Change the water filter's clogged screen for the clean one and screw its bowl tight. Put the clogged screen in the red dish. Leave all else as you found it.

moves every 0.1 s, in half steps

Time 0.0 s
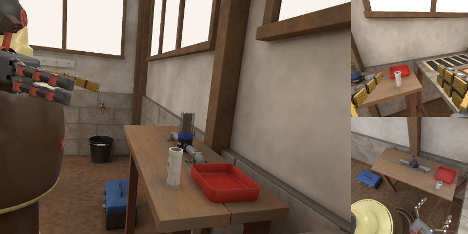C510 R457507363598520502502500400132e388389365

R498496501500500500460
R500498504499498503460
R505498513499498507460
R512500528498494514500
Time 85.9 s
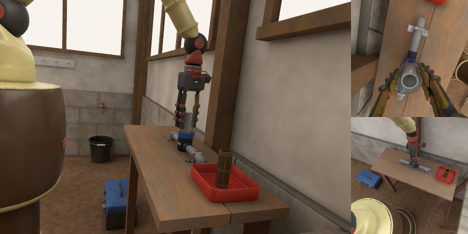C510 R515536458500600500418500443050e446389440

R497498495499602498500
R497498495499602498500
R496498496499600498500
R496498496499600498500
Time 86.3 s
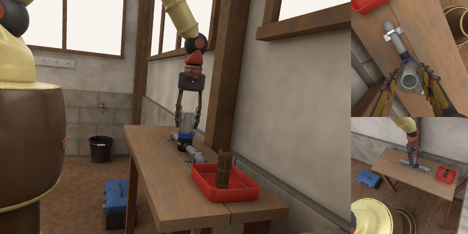C510 R515536458500600500403500524050e446390440

R496498496499602498500
R496498496497602499500
R496498496497602499500
R496498496497602499500
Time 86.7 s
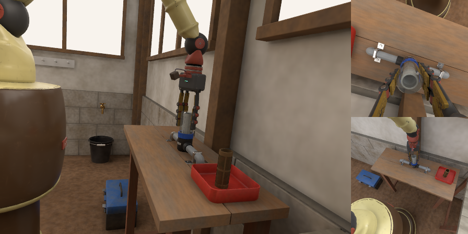C510 R515536457500600501439499579050e446390439

R496498496497602499500
R494498496497600499500
R494498496497600499500
R494498496497602499500
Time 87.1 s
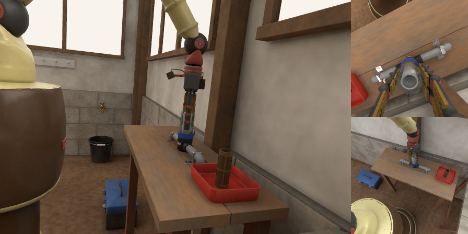C510 R515536457500600501519499598050e445390439

R495498498496602502500
R495498498496602502500
R495498498498602501500
R496498497498600501500
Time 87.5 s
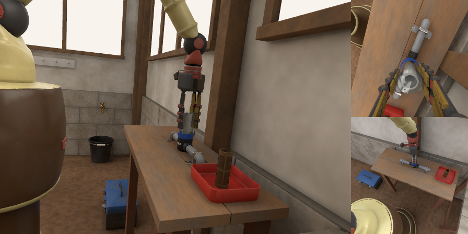C510 R515536457501600501581499558050e445390439

R496498497499598503500
R496498497499590503500
R497498499499578503500
R497498499499568503500
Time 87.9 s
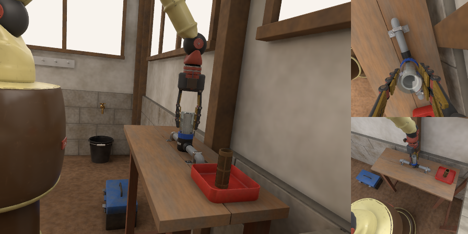C510 R515536457501600500600499495050e445390439

R497498499499560503500
R497498499499552503500
R497498499499548503500
R498498496501544502500
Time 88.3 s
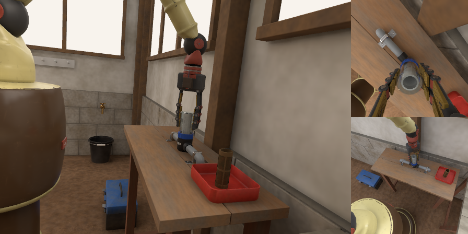C510 R515536458500600500591500458050e445390440

R495498494501536502500
R494498492501522502500
hold
hold
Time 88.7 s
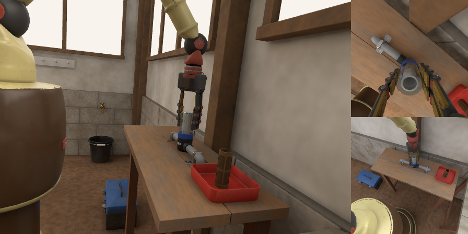C510 R515536458501600501584500446050e445390439

R498496496500500500500
hold
R498496496
hold
R499498498
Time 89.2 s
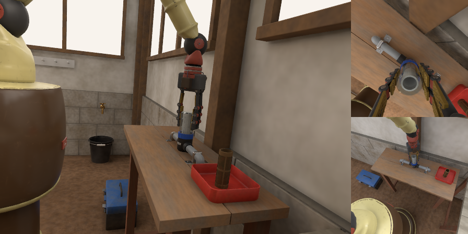C510 R515536458501600501584500446050e445390439

hold
hold
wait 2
R499496498500500500522
hold
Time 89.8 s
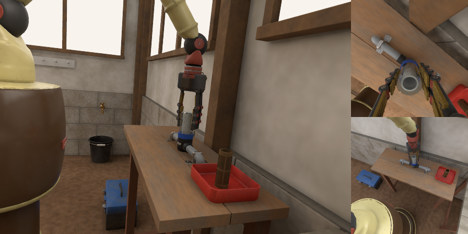C510 R515536458501600501584500446050e445390440

hold
hold
hold
hold
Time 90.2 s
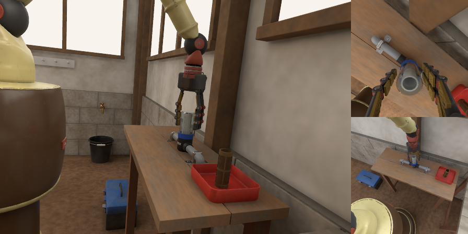C510 R515536458501600501584500446068e445390440

hold
hold
R496494496500502500500
R495484494498504501500
R494464492498504501500
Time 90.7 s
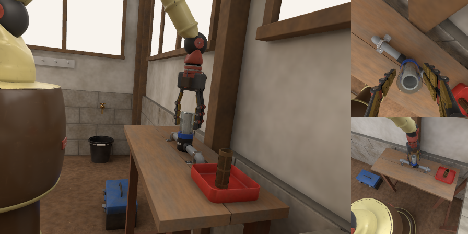C510 R515536458500600501583500445072e445389439

R497442495
R498426496
R496422497502500499500
R492430493504500496528
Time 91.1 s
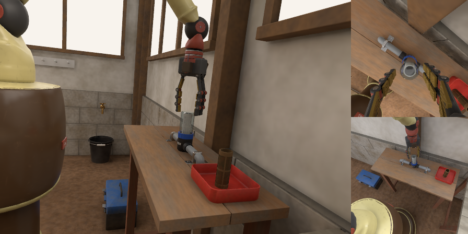C510 R514523457501600500583500444072e438382438

R485446488507500492500
R477462480512500485500
R466476472520500477500
R458484470524500472500
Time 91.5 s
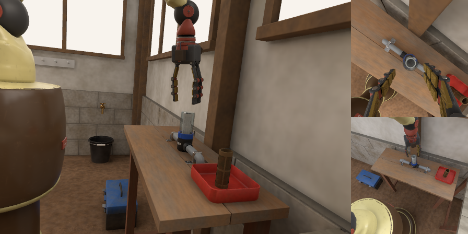C510 R511513455510599508582496443074e425373432

R457486468523500470500
R459488467521500471500
R462490470520500474500
R466490472518500478500
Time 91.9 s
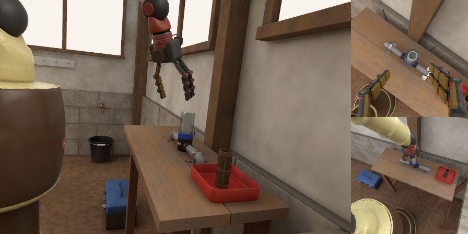C510 R502511448531592524581488442100e408370424

R475492481513500482500
R484494490508500489500
hold
R499498498
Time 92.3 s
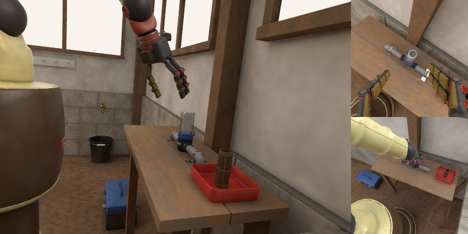C510 R497510444542585532579483441100e399374422

hold
hold
hold
hold
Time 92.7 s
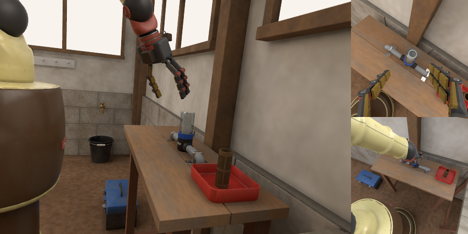C510 R498510444541585531579484441100e399373422

hold
R497496499
hold
hold
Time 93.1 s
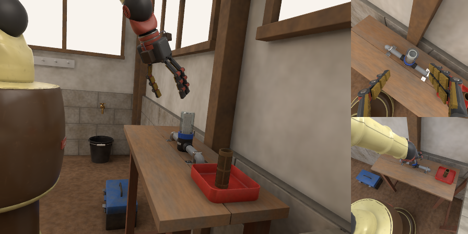C510 R498510444541585531579484441100e398373422

hold
hold
hold
hold
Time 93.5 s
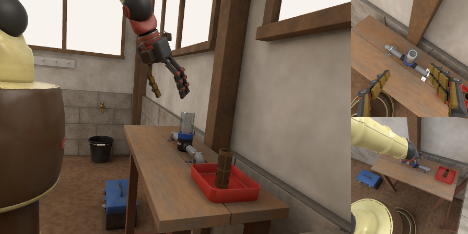C510 R497510444541585531579484441100e398373422

done
